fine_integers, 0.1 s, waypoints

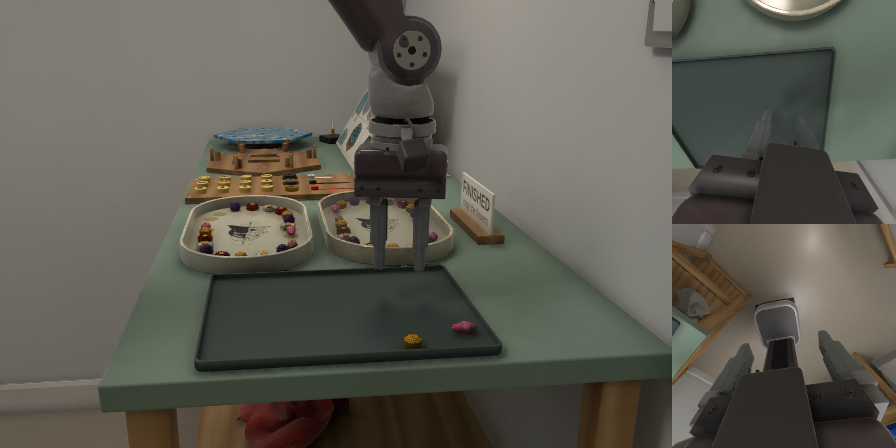R 334 -106 234, 0 0 -100, 0 -100 0, 94. L 451 469 56, 0 1 -100, 95 31 0, 33. Base. Camera 708 -193 304, -43 86 -28, 89 45 -1
33365,-10573,23414,31397,3,-22,9400,45094,46887,5625,-18448,-25328,-104,3344,0,0,0

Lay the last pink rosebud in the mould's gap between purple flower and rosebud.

33335,-10565,23416,31413,1,-16,9400,49875,44249,5540,-17026,-26399,-50,3344,-1,-3,-1
